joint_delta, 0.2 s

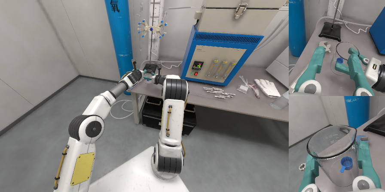R joints 35 32 -5 95 -73 -56 -128, 590 -416 120, 96 22 -18, 23 -97 0, 70. L joints -29 52 36 50 -75 14 -131, 575 -336 194, 68 -69 -26, -71 -70 0, 42. Torso joints 261. Camera 14 -43 557, 62 -35 -70, -50 -87 0

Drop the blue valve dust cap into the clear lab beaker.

R517526512463553571487491 L522424460604479477578500
